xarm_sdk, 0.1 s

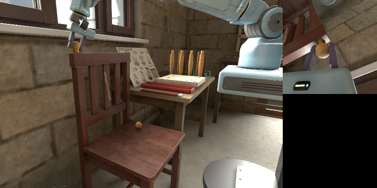R 715 407 905, 23 22 -95, 16 95 26, 33. Camera 115 873 892, 49 -83 -25, -86 -51 1
arm.set_servo_cartesian([715.4, 407.5, 904.8, 164.8, 10.4, 167.8])
arm.set_gripper_position(395)

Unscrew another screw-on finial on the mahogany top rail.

arm.set_servo_cartesian([708.3, 407.1, 903.9, 171.2, 13.5, 193.7])
arm.set_gripper_position(264)
